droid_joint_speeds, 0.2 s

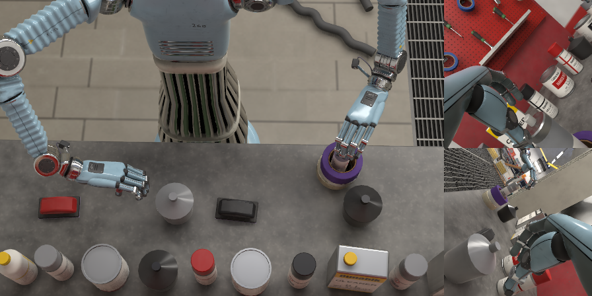R joints 86 69 -125 92 -158 -43 -155, 469 -151 203, 34 19 -92, -10 98 17, 46, tips 16 58 127, 25 120 127, 7 121 128, -11 121 122, -28 123 106. L joints -1 117 -67 107 64 54 8, 328 456 243, 38 -1 -93, -80 51 -33, 90, tips 16 -36 127, 25 -142 128, 7 -143 127, -11 -143 122, -28 -146 106. Torso joints 622. Camera 1024 172 1937, -37 -4 -93, -3 100 -3

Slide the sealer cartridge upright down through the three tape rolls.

[0.01, 0.00, 0.00, 0.01, 0.00, 0.01, 0.00, 0.57, 0.000, 0.000, 0.000, 0.000, 0.000, 0.000, 0.000, 0.000, 0.000, 0.000, 0.000, 0.000, 0.000, 0.000, 0.000, -0.08, 0.38, -0.13, -0.16, -0.12, 0.45, 0.41, 0.16, 0.000, 0.000, 0.000, 0.000, 0.000, 0.000, 0.000, 0.000, 0.000, 0.000, 0.000, 0.000, 0.000, 0.000, 0.000, 0.000]
